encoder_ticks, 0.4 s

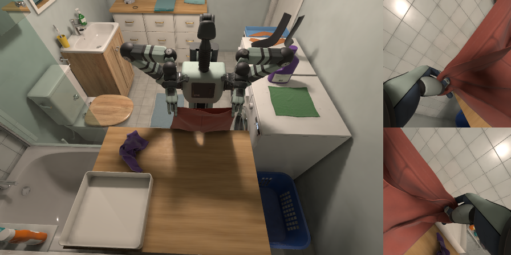R joints 166 42 75 131 75 -18 -6, 381 -147 1135, 21 0 -98, 97 11 21, 0, tips 19 57 94, 18 70 108, 4 31 101, -11 56 102. L joints 163 43 80 131 79 -18 -5, 380 147 1140, 21 -2 -98, -97 9 -21, 0, tips 20 -58 94, 16 -69 108, 5 -29 99, -10 -56 103. Torso joints 639. Base. Camera 974 -40 1821, -58 -2 -81, -4 100 0
3942,2530,2898,3543,2905,1846,1985,0,19,57,94,18,70,108,4,31,101,-11,56,102,3905,2541,2954,3533,2946,1843,1986,0,20,-58,94,16,-69,108,5,-29,99,-10,-56,103,639,0,0,2048

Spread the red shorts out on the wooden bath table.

3941,2530,2897,3542,2905,1847,1985,0,18,71,82,17,55,107,5,25,97,-11,56,102,3904,2540,2954,3532,2946,1844,1985,0,18,-72,82,16,-55,107,5,-26,98,-10,-56,103,639,0,0,2048
